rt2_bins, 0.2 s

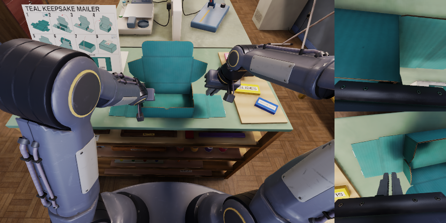R 485 -172 91, 29 18 -94, 0 98 19, 6. L 526 104 19, 60 -1 -80, 1 100 0, 2. Base. Head 0 54. Camera 44 -1 577, 58 0 -81, 0 -100 0

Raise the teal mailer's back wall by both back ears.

0 131 96 126 152 134 129 242 128 128 128 128 128 128 255 128 128 128 128 128
